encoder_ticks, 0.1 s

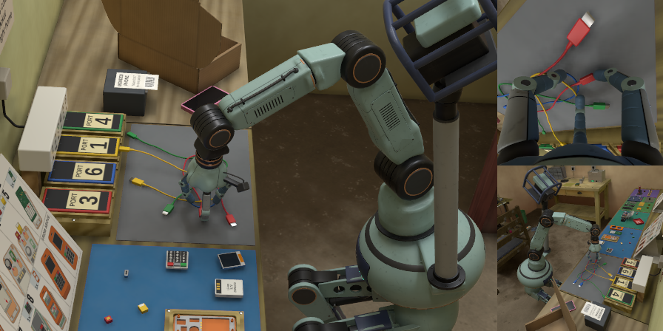R joints -21 11 91 -15 68 -5, 481 122 24, 1 -16 -99, 86 51 -8, 49, tips 0 -32 146, 28 16 147, -28 16 147. Torso joints 20. Base. Camera 556 1529 1227, -9 -79 -61, -99 5 9
1811,2175,3079,1879,2827,1996,49,0,-32,146,28,16,147,-28,16,147,20,0,0,2048

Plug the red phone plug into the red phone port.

1811,2174,3076,1879,2832,1995,49,0,-33,147,28,16,147,-29,17,147,20,0,0,2048
